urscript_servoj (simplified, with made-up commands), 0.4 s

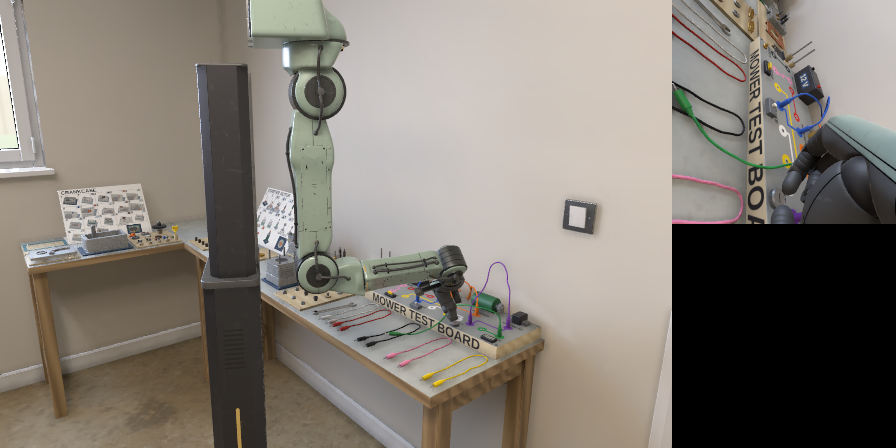R joints 0 -6 102 41 -76 -94, 483 139 83, 33 5 -94, 8 99 9, 5, tips 22 39 128, 24 74 131, 8 53 89, -13 49 80. Torso joints 799. Base. Camera -58 -1091 671, 16 96 -23, 99 -16 0
servoj([-0.0084, -0.1113, 1.7876, 0.7191, -1.3253, -1.6377])
rq_move(244)
set_thumb([0.022, 0.039, 0.128])
set_index([0.024, 0.074, 0.131])
set_middle([0.008, 0.053, 0.089])
set_ring([-0.013, 0.049, 0.080])
set_torso([0.799])
set_base([0.000, 0.000, 0.0000])

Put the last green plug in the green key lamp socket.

servoj([-0.1143, -0.0969, 1.7271, 0.7018, -1.4461, -1.2533])
rq_move(245)
set_thumb([0.023, 0.039, 0.129])
set_index([0.023, 0.074, 0.131])
set_middle([0.008, 0.053, 0.090])
